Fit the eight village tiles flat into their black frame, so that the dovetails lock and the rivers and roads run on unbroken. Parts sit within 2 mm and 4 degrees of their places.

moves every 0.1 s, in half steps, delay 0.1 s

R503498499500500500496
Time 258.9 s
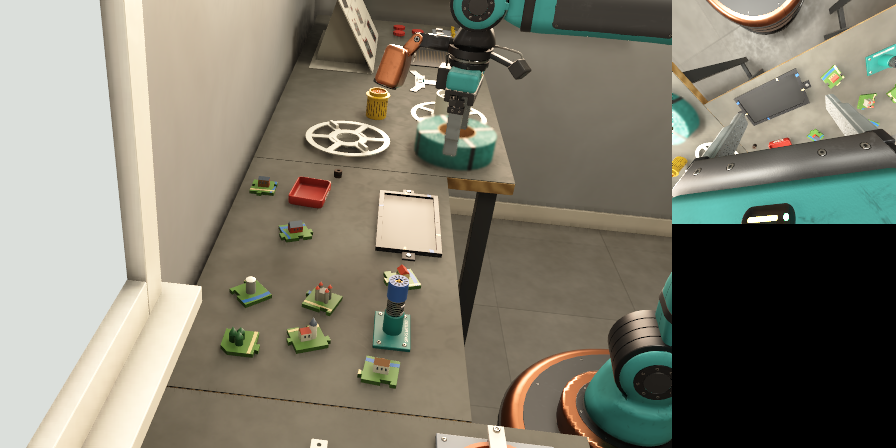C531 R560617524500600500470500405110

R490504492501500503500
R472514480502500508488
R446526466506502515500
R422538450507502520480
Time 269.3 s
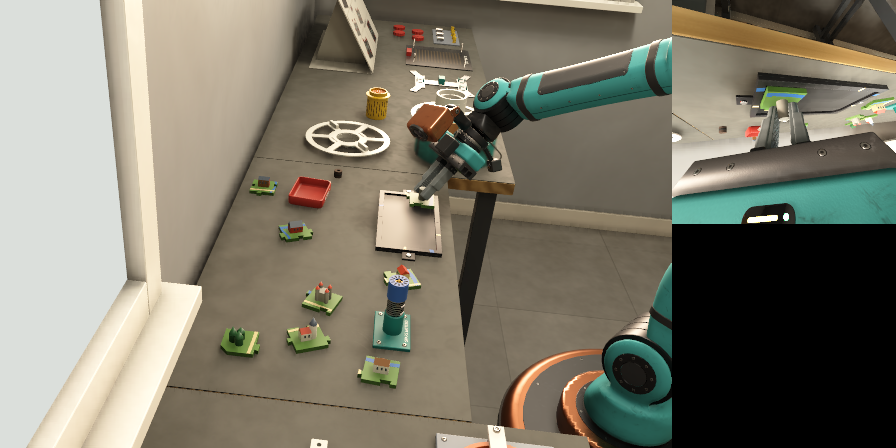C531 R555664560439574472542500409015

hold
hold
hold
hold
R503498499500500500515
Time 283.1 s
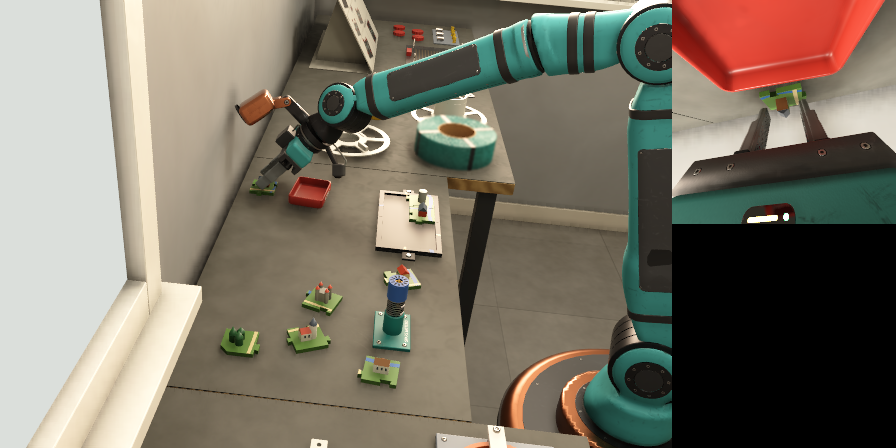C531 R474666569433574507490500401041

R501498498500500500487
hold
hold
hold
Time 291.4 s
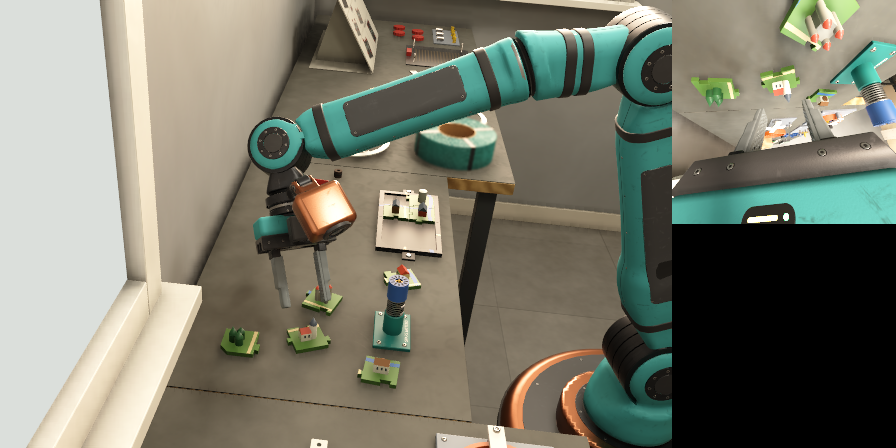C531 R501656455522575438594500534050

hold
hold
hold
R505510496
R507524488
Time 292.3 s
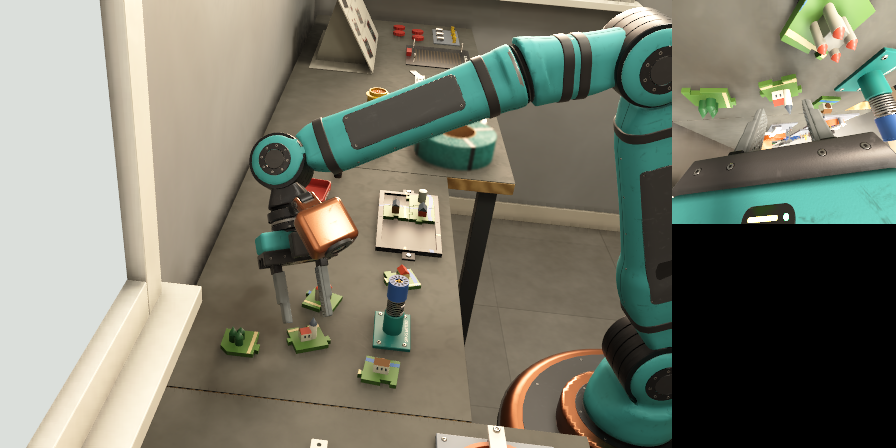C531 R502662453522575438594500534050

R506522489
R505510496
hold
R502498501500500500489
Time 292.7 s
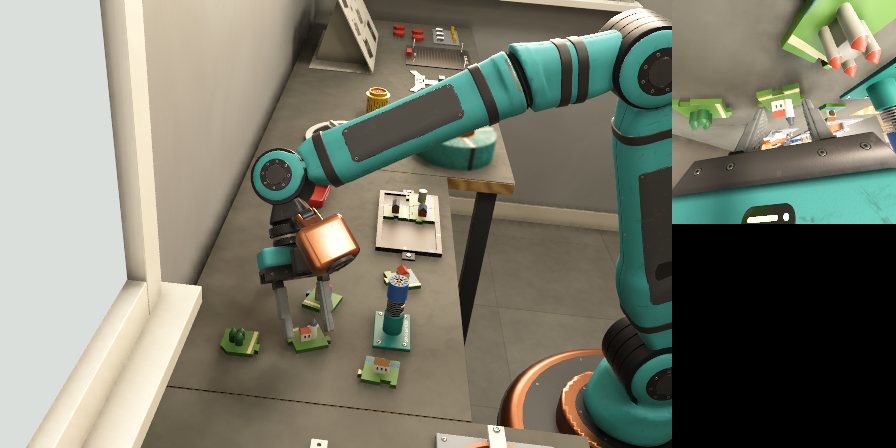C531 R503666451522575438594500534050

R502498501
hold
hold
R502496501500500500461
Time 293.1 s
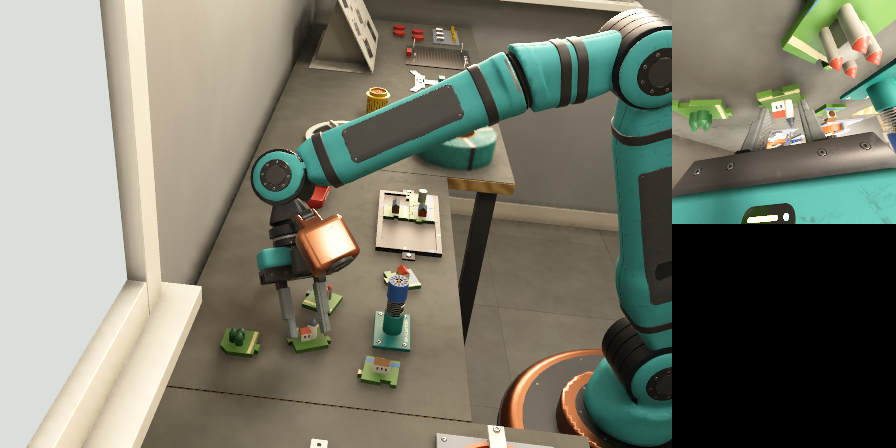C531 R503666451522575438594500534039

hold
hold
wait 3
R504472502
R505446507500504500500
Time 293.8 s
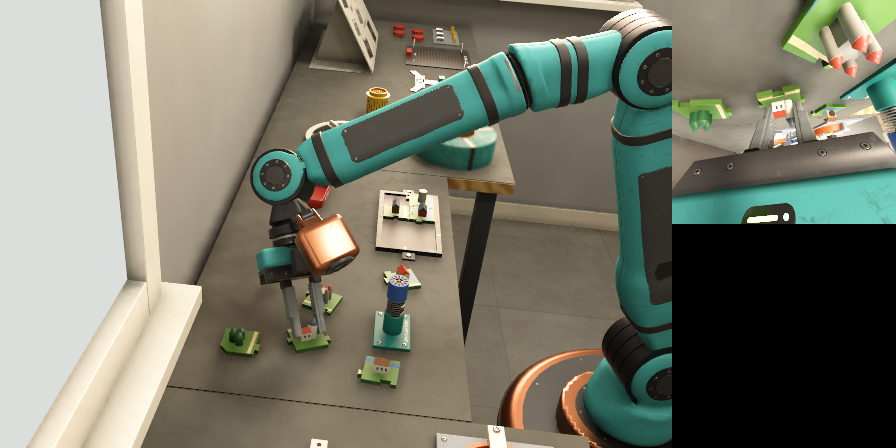C531 R503666451523575438594500534025

R515426531499522502500
R528426561499544502500
R540442593499566502500
R549462611500578500500
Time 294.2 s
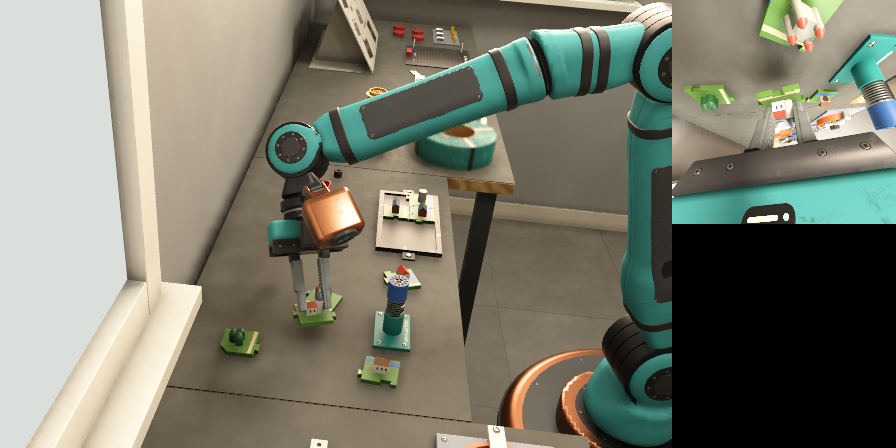C531 R505656456514575435598500520025

R553480625500586500500
R552488629500590500500
R555490633502592501500
R556490635502592501500
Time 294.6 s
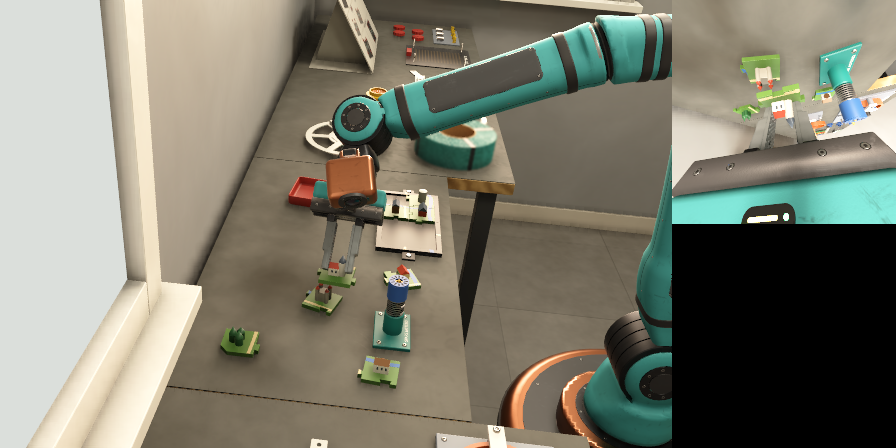C531 R513652476483574435596499474025

R557490636503592499500
R558490639503592499500
R558490639503592499500
R560490640502592501500
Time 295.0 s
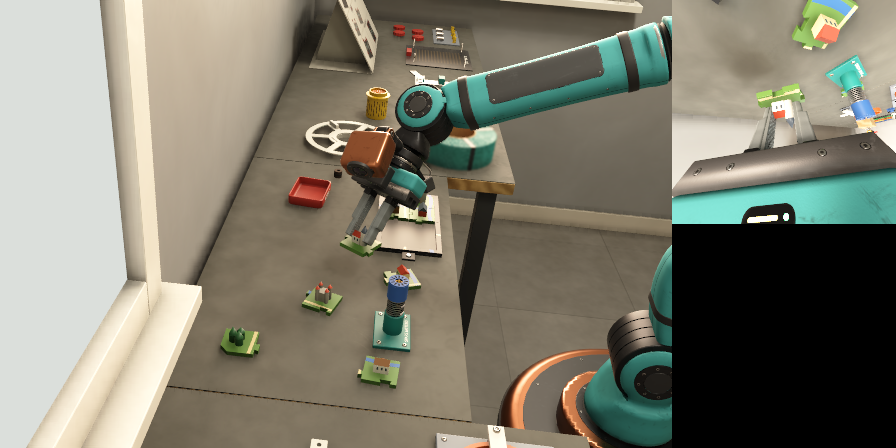C531 R522651498454575452571499430025

R561490643502592501500
R563490644502590501500
R563496642503590499500
R561506634503584499500
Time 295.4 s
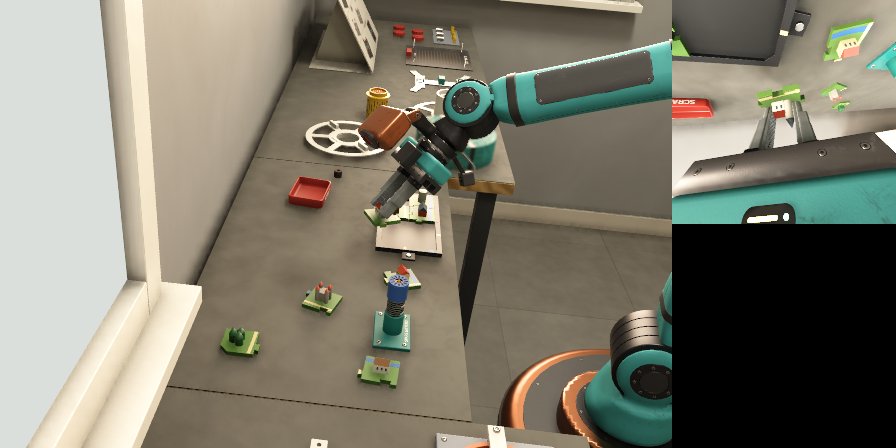C531 R531650520437575479529498404025

R548530604504568500500
R535554569504546500500
R518568537
R509566516
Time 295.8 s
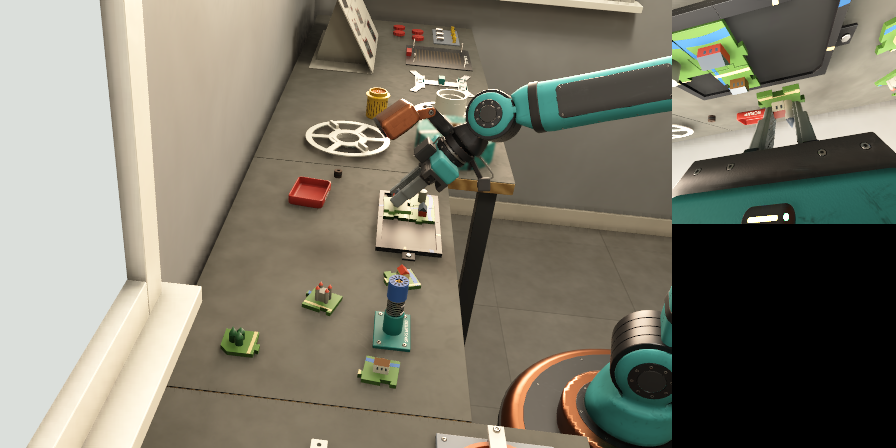C531 R539655536434575504494499400025

R504544505
R502522501500502500500
hold
hold
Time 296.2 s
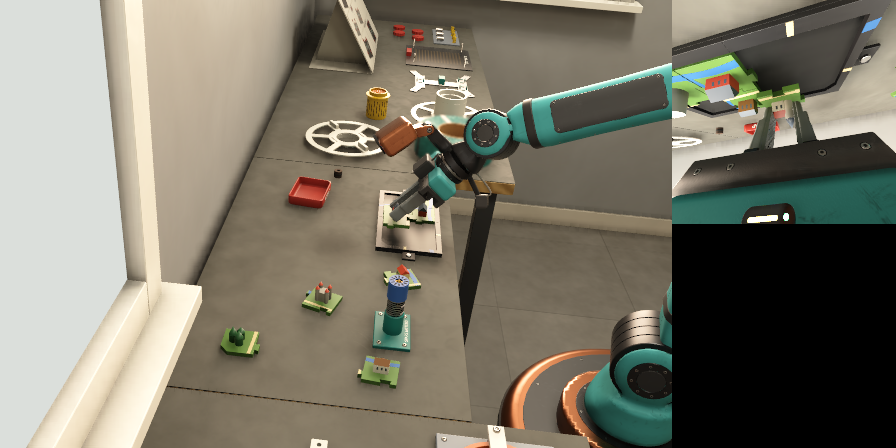C531 R539662538434575506491500400025

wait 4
R502498496
hold
hold
hold
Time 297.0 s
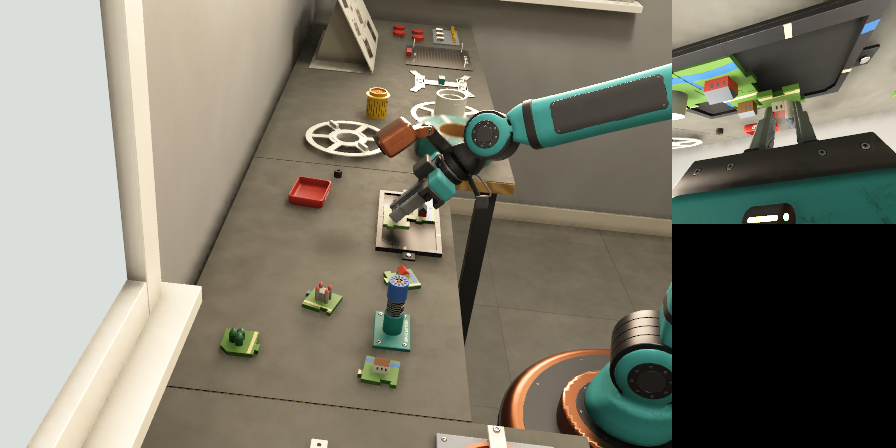C531 R539662537434575506491500400025

hold
R501500498
R501502498
R501504498
R500506500
R502506501
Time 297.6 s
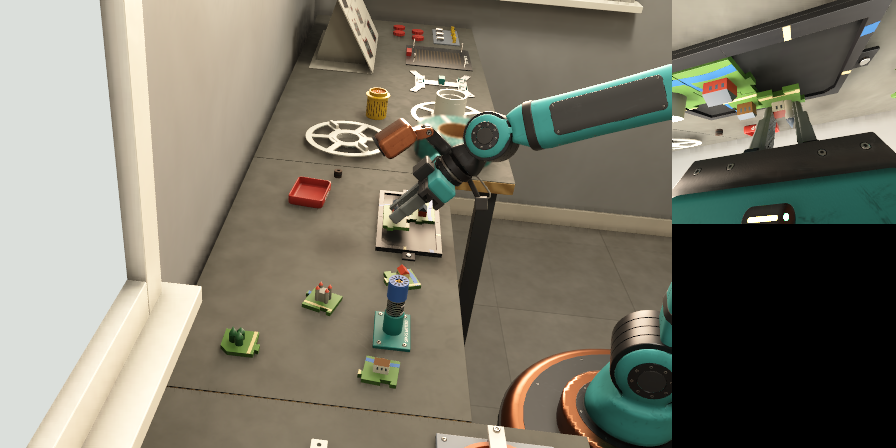C531 R539663537434575506491500400025

R502508501
R503508499
R501508498
hold
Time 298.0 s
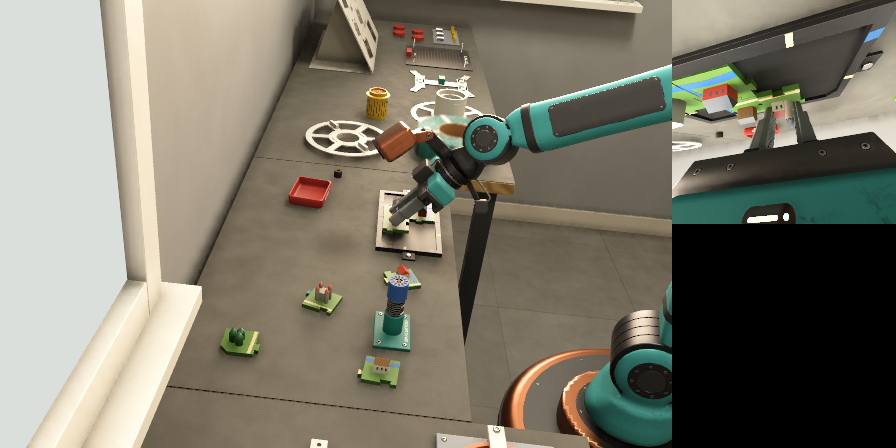C531 R539665537434575506490499400025

hold
hold
R502500501500498500515
hold
hold
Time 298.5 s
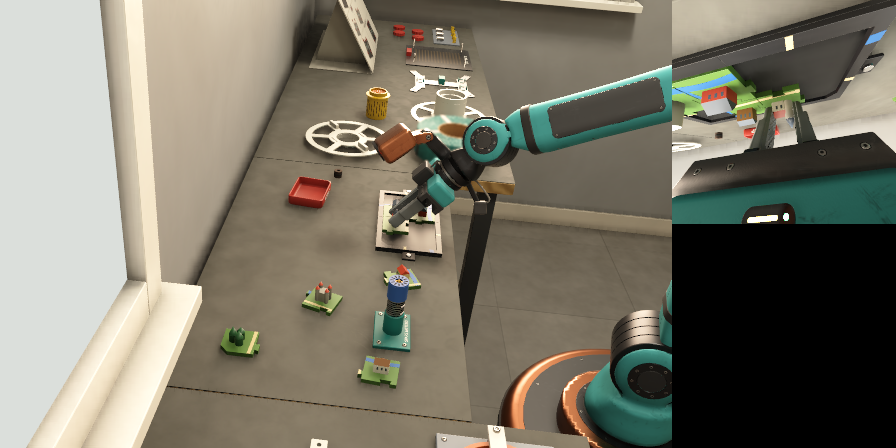C531 R539665537434575506491500400025

hold
hold
hold
hold
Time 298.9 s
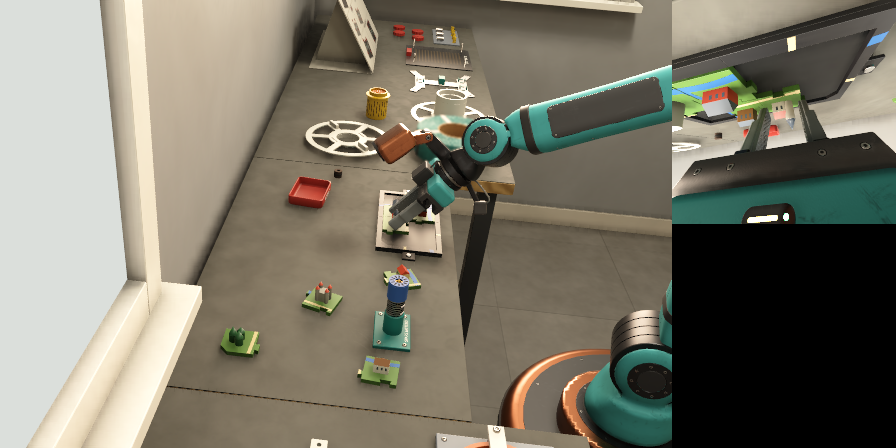C531 R539665537434575505491500400040

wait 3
R501470498
R500444496
R493414484500498500500
R480406466500494500500
R458428436500490500500
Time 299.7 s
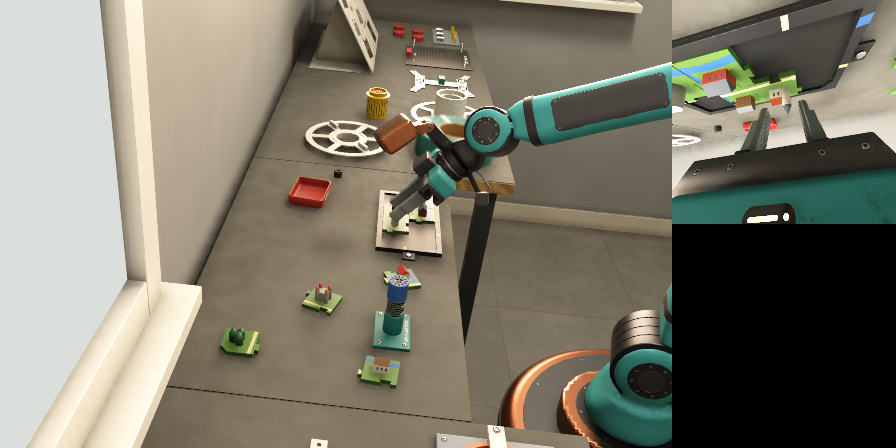C531 R539659537434575505492500400040

R437462406499484502500
R424490385499482502500
R417502377499478502503
R417506372499478502500
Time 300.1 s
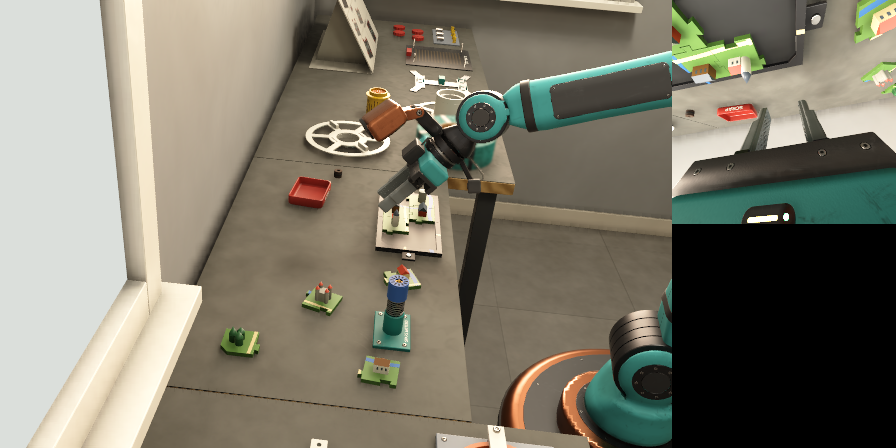C531 R530650525434575501498500400040

R417506372499478502500
R418508371499478502500
R418508371499478502500
R417508372499478502500
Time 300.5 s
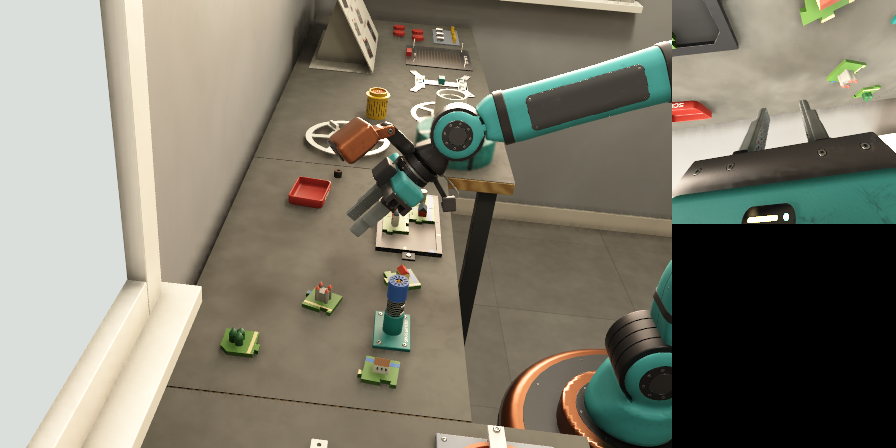C531 R518651507434575494509500400043

R417506372499478502500
R417506372499478502500
R417506372499478502503
R417508372499478502500
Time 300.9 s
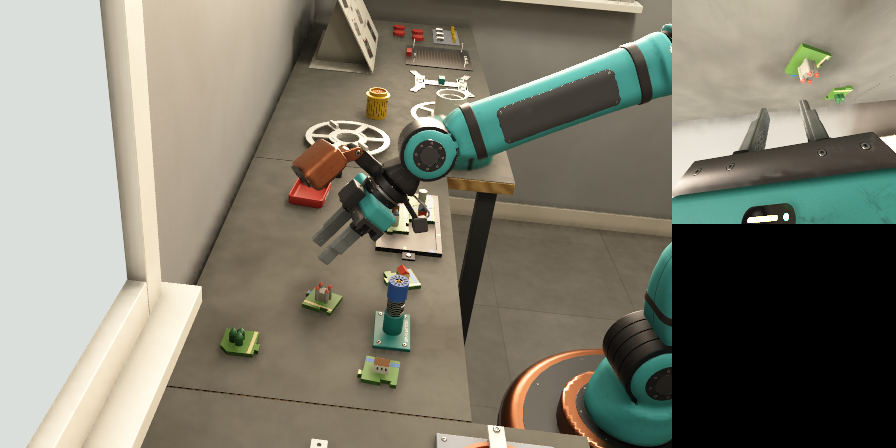C531 R503653484435575486522500402043

R419508373499478502500
R420508376499478502500
R425506383499478502500
R438506402497482501500
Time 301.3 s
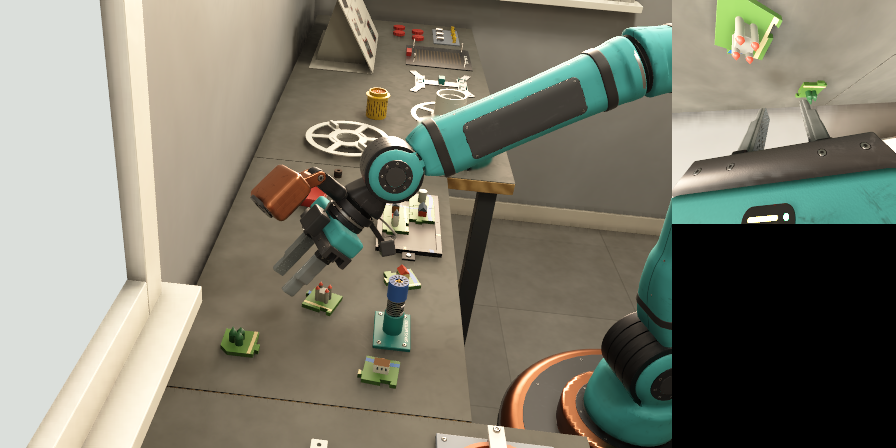C531 R490654464437575479533501406046

R453502424497486501500
R472500455
R487498477
hold
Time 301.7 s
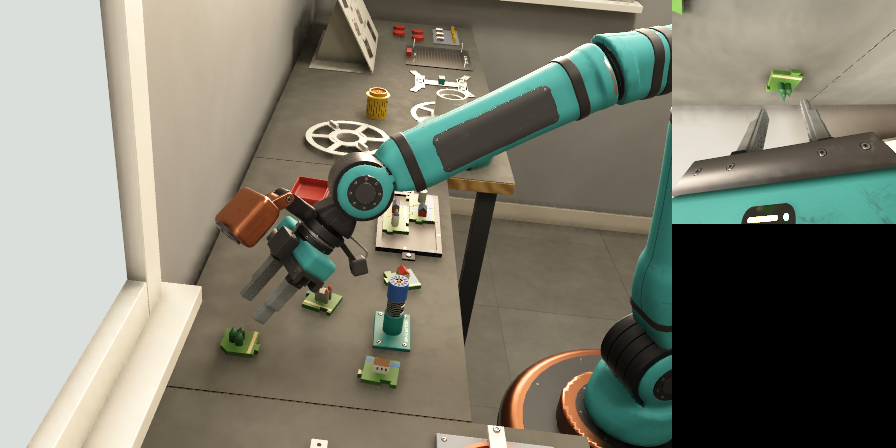C531 R481656450439575473541500409046

hold
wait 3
R501496503
R503496504
hold
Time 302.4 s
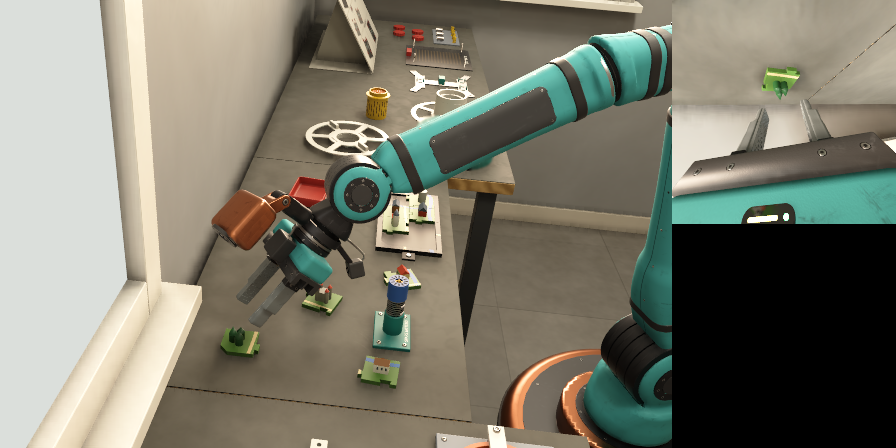C531 R480656449439574472541500409046

hold
hold
R496510498
R489526494
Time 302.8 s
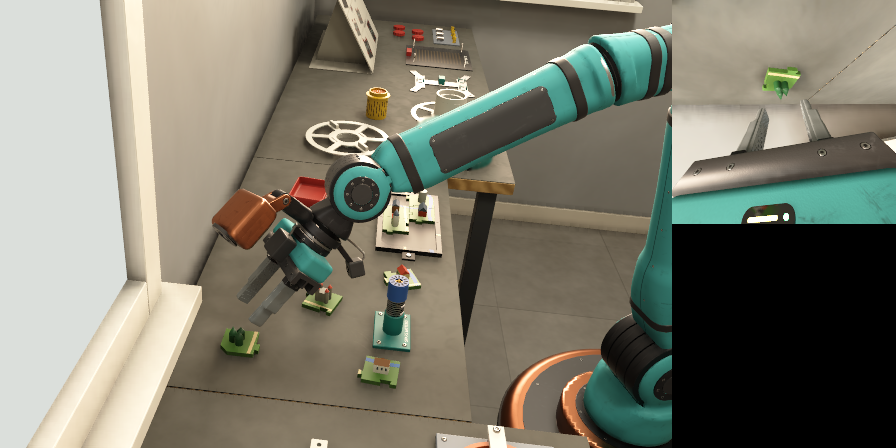C531 R480656449439574472541500409046

R482540492
R480546491
R482542492
R486534492
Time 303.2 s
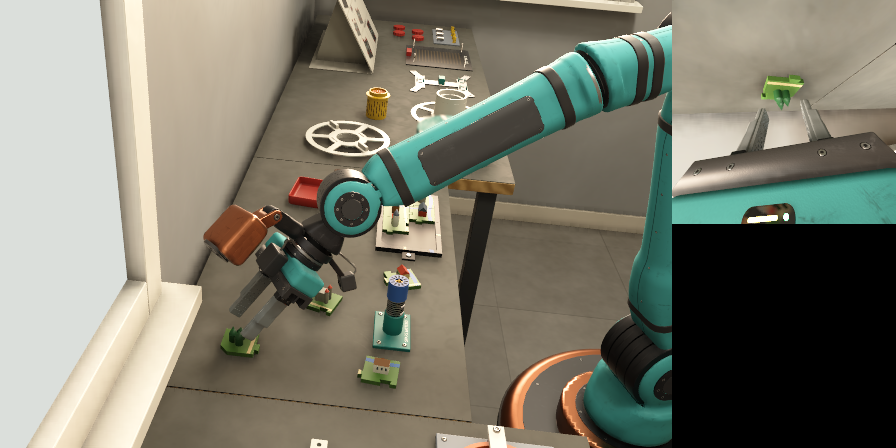C531 R477662448439574472541500409046

R491522495
hold
hold
R502498501500500500488
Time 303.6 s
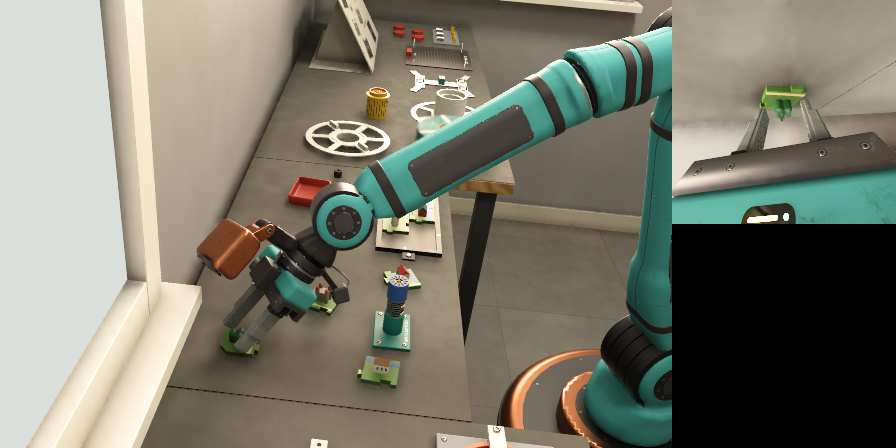C531 R476666447439574472541500409046

hold
hold
hold
R502496501500500500466
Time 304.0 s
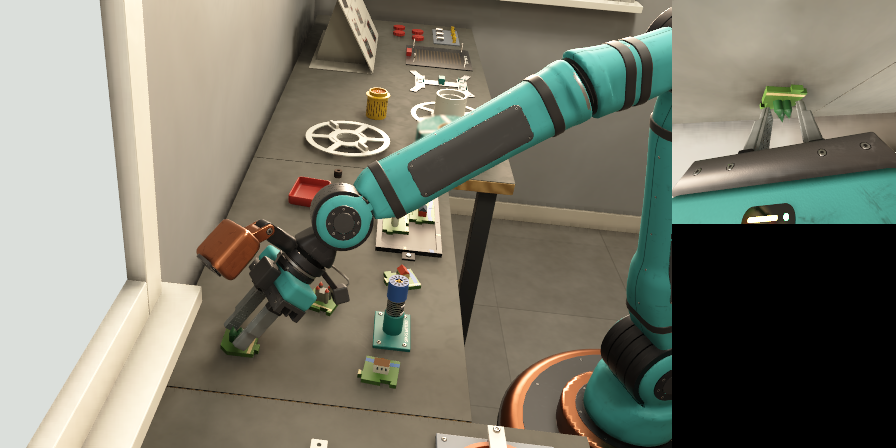C531 R476666447439574472541500409034

hold
hold
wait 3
R504472502
R510450508
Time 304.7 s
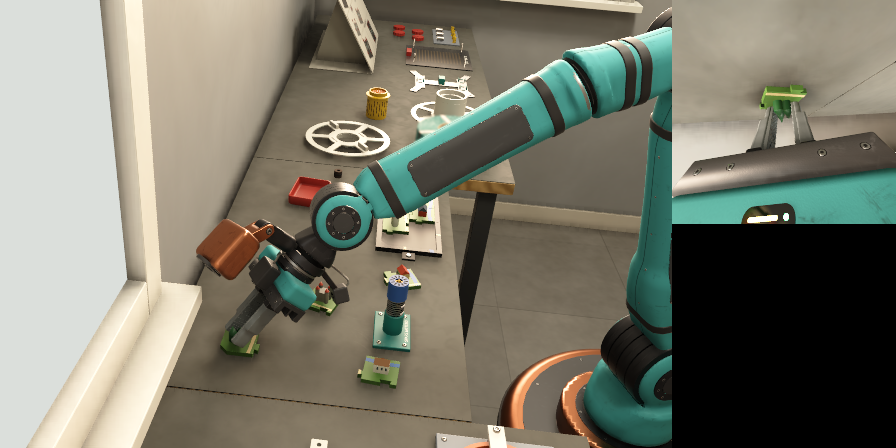C531 R476666447439574472541500409021

R528436532
R551438560
R571452587
R584466601
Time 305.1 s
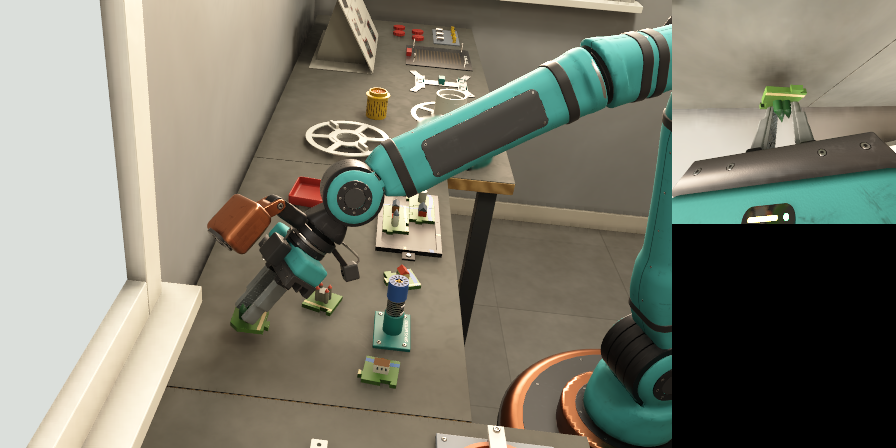C531 R480657453439574472541500409021

R589478608
R592484610
R592484610
R592484610
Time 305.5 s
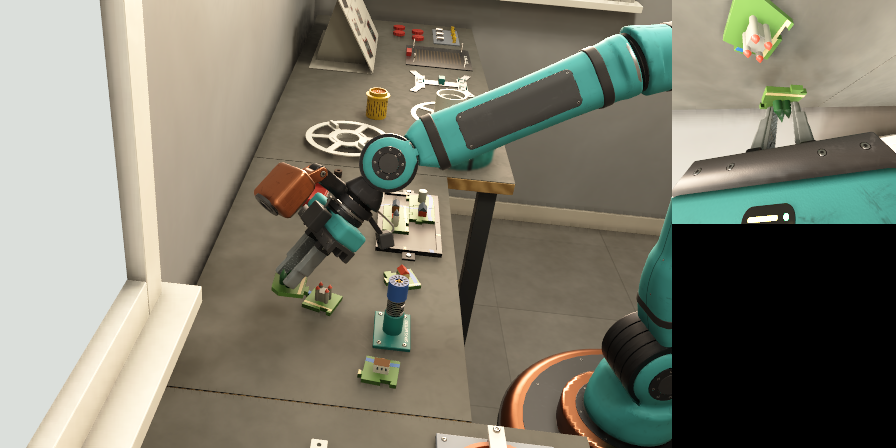C531 R494654470439574472541500409021

R592484610
R592484610
R592484610
R592484610
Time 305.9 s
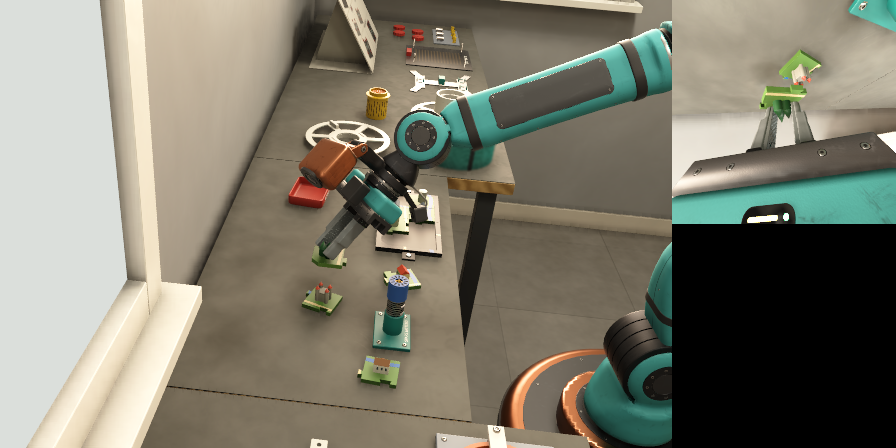C531 R508651487439574472542500409021

R592486610
R591486612501498498500
R590486611
R589488608
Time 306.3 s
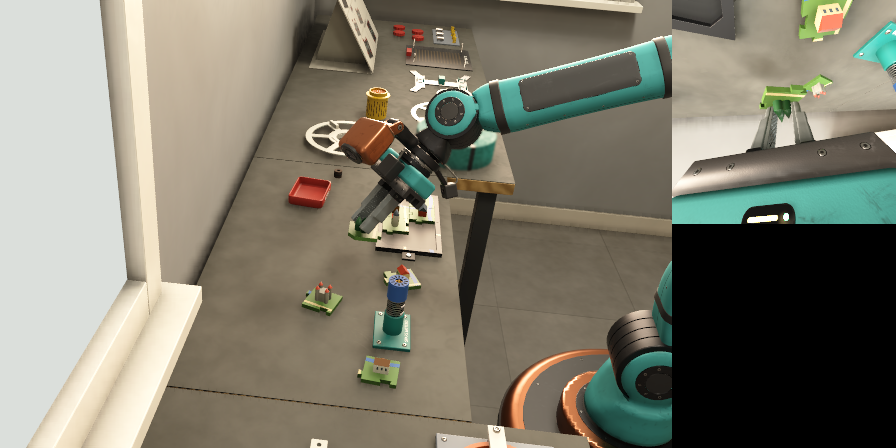C531 R523649505439574471542500409021

R584500601
R574518589
R552544563
R529562534
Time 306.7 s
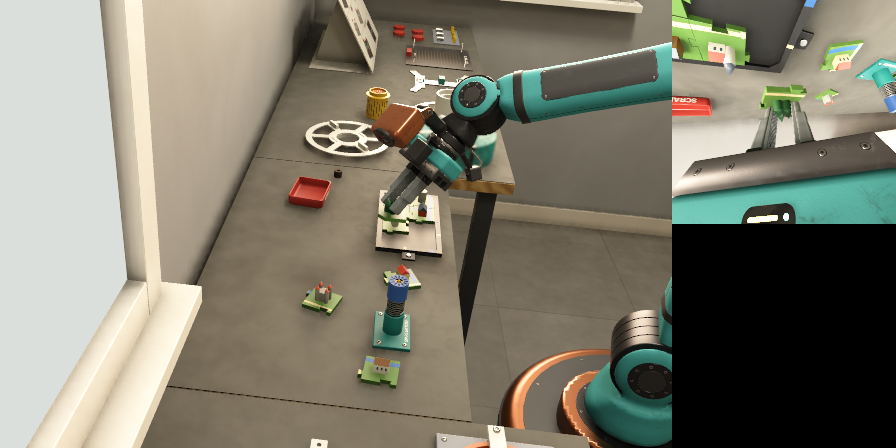C531 R536650521439574471542499409021

R513568514
R504562505
R504542502
hold
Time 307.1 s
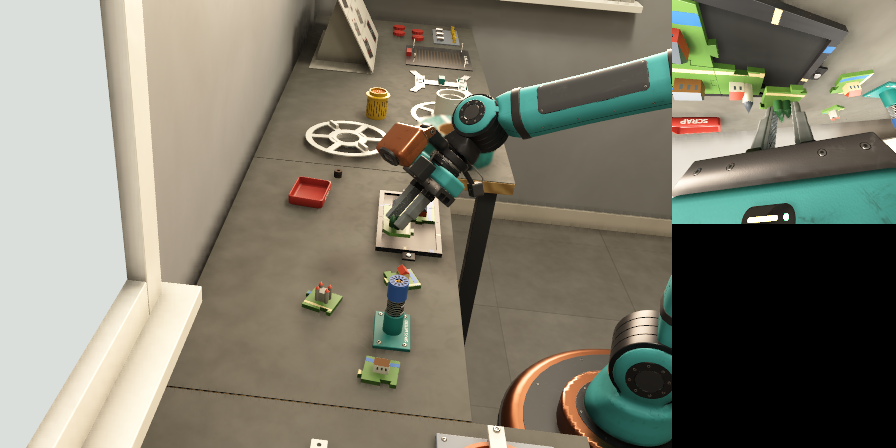C531 R538659524440575471542500409021

hold
hold
R501498498
hold
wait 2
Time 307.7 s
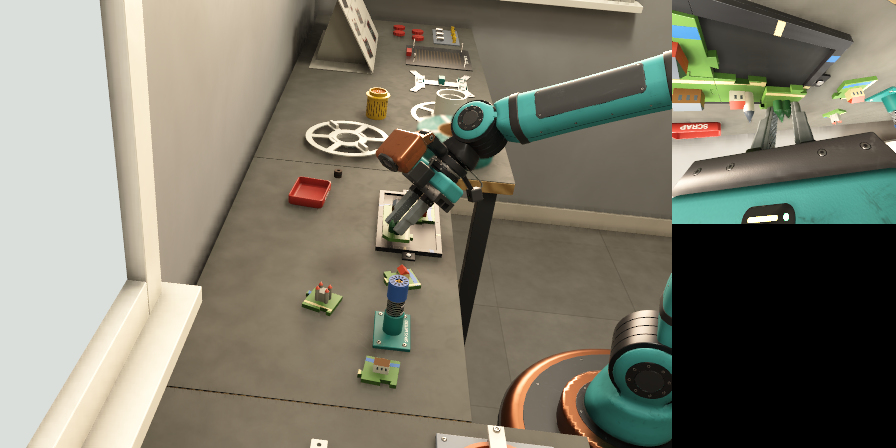C531 R538662524440575472542500409021

R502498496
hold
hold
R501498498
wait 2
R502500501
R503502499
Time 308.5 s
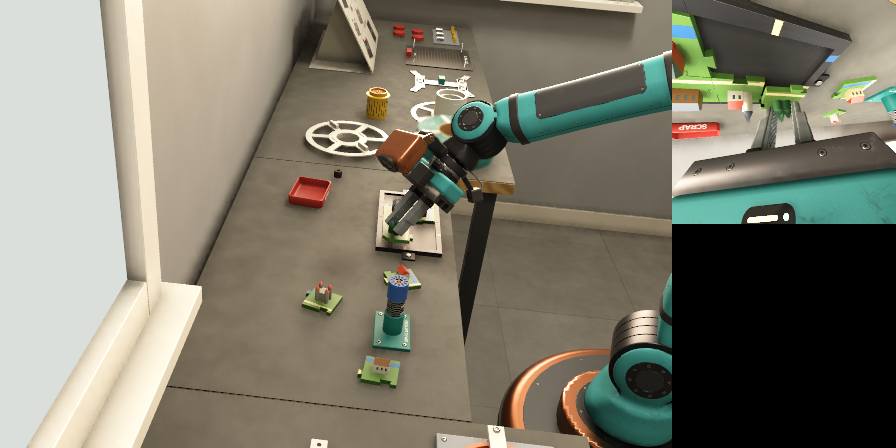C531 R538662524440575472542500409021

R503504499
R501506498
R500508500
R500508500
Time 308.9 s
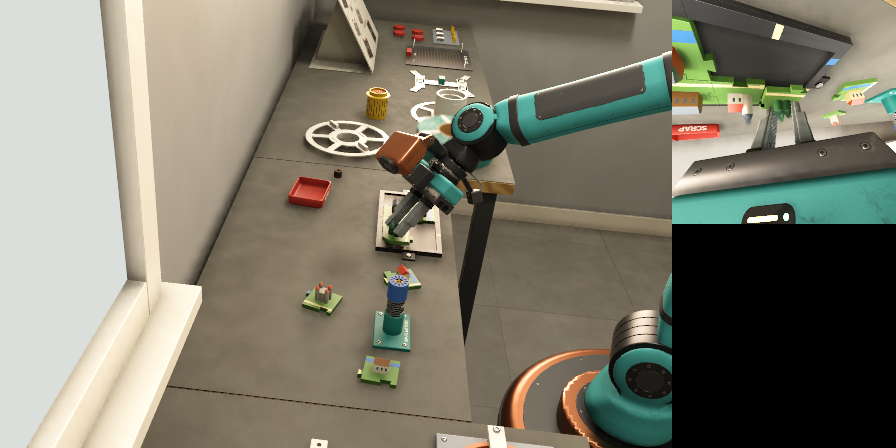C531 R538663524440575472542500409021

R502508501
R503506499
R503504499
hold
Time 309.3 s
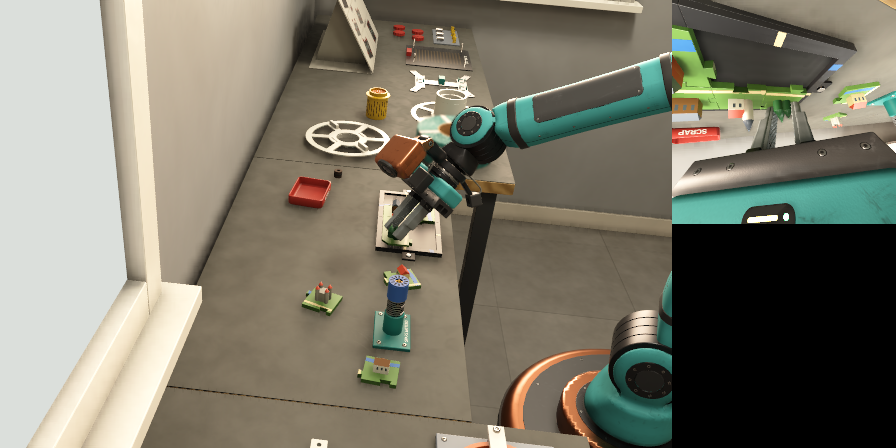C531 R538665524440575472542499409021

hold
R501500498500500500515
hold
hold
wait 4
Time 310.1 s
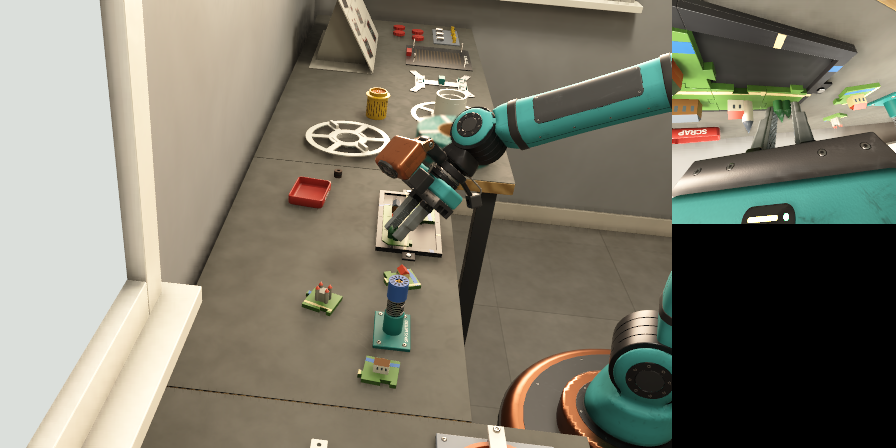C531 R538665524440575472542500409029

hold
R502496501
hold
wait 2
R503476499
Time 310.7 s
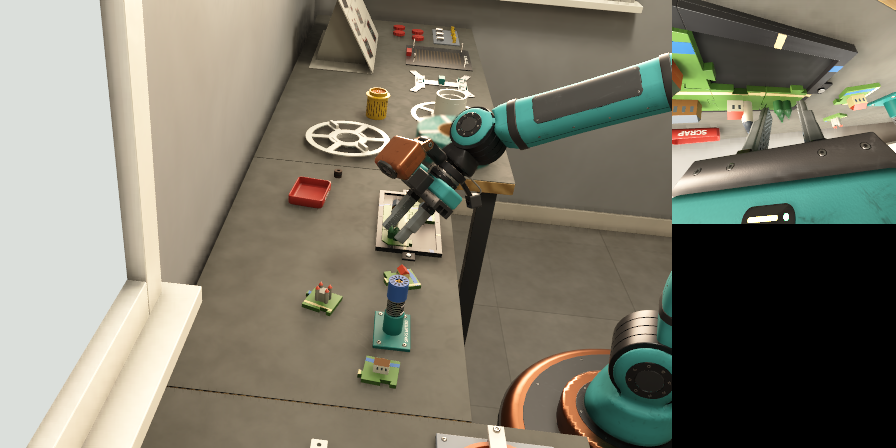C531 R538665524440575472542500409036

R502452496500500500503
R507430479500504500503
R511426456500506500505
R517446423501512498500
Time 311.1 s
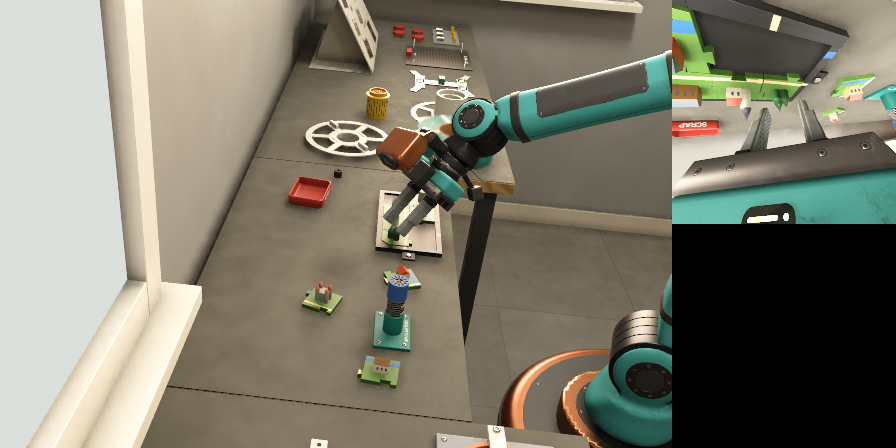C531 R538660523440575472542500409039

R522474398502516496503
R525498384502518496500
R524508385502516496500
R521508404501514498500
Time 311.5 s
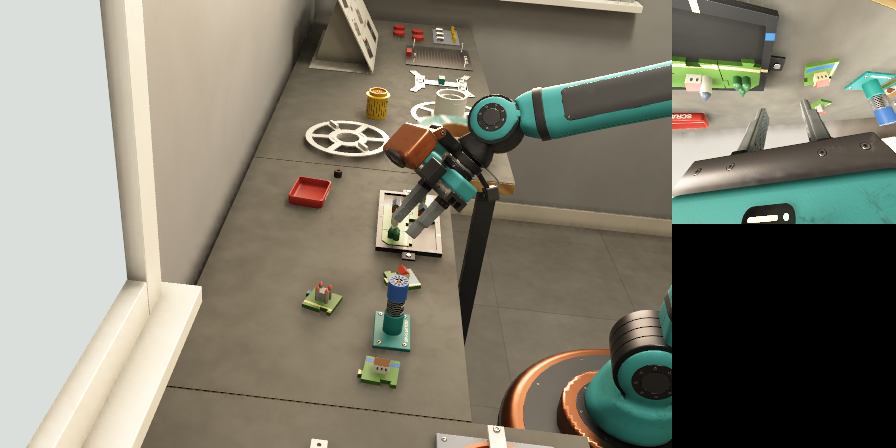C531 R541654509439576477535500406045

R515506426501510498500
R512502454
R506500476
hold
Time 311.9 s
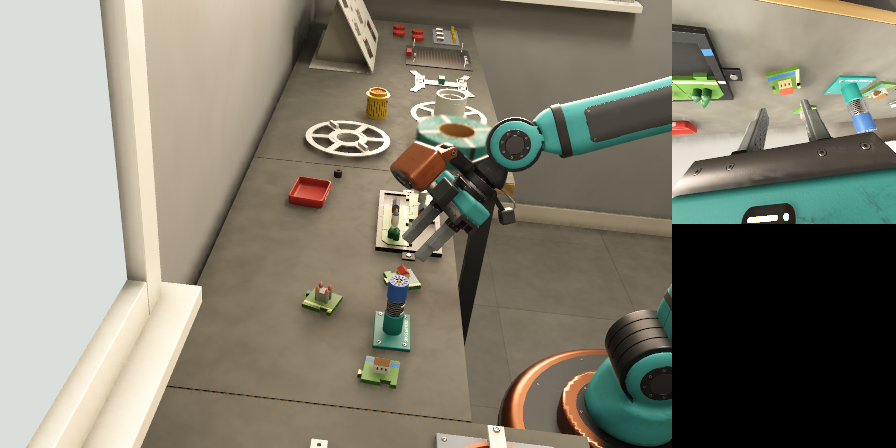C531 R544655496439577482528500404045

hold
hold
R496512498
R490526497
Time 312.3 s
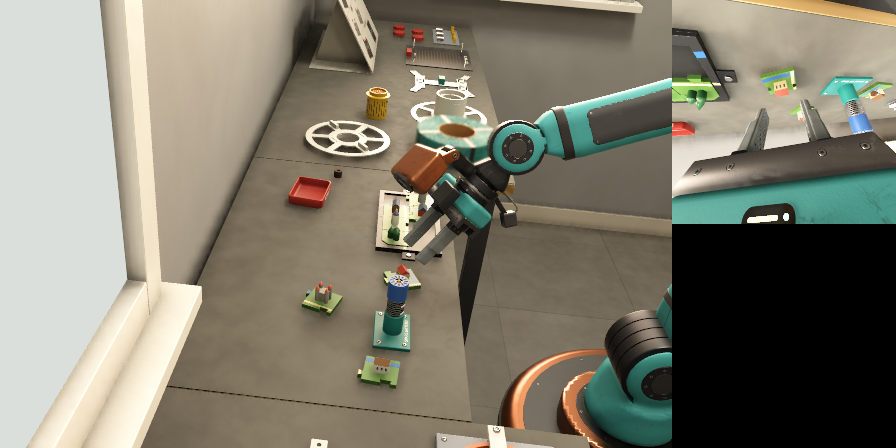C531 R544656495439577482528500404045

R483542493
R481546494
R481544494
R485536494500500500500
